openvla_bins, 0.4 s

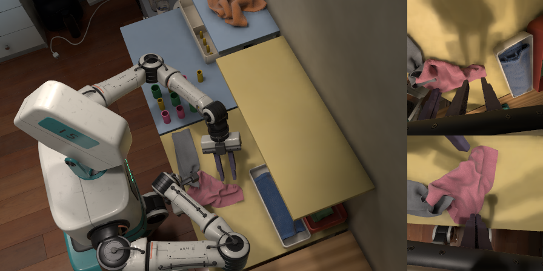R -42 249 1573, 30 39 87, 28 84 -47, 3. L 86 142 1542, 20 83 52, 98 -11 -19, 31. Base. Camera 1515, -9 -47 -88

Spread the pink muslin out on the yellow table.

128 128 128 128 128 128 8 130 132 127 137 132 140 61 128 128 128
